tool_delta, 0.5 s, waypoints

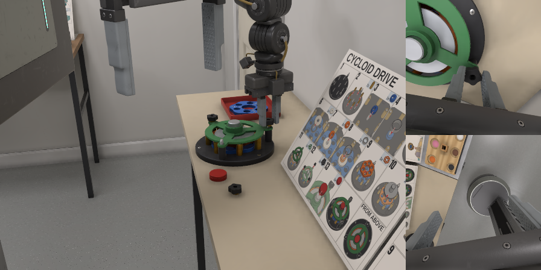R -40 133 505, 0 100 0, -74 0 -68, 110. L 145 439 1135, 1 100 0, 92 0 39, 26. Base. Camera 511, -2 38 92, 100 5 0

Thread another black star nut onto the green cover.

R501500500 L499499502500499631474 B500500500
